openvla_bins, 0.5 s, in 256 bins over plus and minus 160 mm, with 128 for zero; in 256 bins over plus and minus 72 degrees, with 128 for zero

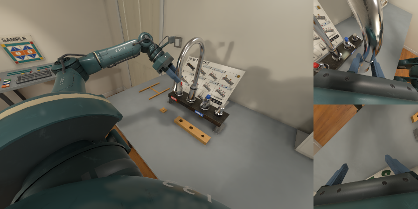R 494 140 56, 0 76 65, -31 -62 72, 110. L 100 -120 494, 72 68 16, -39 59 -71, 30. Base. Head 47 40. Camera 537, 0 -77 -64

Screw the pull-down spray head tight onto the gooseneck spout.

128 128 128 128 128 128 255 128 127 130 128 75 84 54 128 128 128 128 128
